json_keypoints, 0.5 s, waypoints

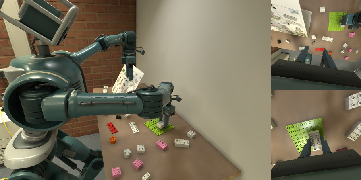R 543 -62 803, 0 0 -100, 28 -96 0, 30. L 397 102 1035, -1 0 -100, 0 -100 0, 49. Base. Camera 191 -659 1287, 28 88 -39, 95 -30 0
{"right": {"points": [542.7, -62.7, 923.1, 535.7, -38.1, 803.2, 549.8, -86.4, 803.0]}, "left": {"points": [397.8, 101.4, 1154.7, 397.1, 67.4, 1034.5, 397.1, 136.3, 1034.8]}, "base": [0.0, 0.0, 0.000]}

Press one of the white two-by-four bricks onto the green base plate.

{"right": {"points": [543.3, -62.4, 918.0, 537.6, -42.8, 798.0, 548.8, -81.4, 797.9]}, "base": [0.1, 0.0, 0.000]}
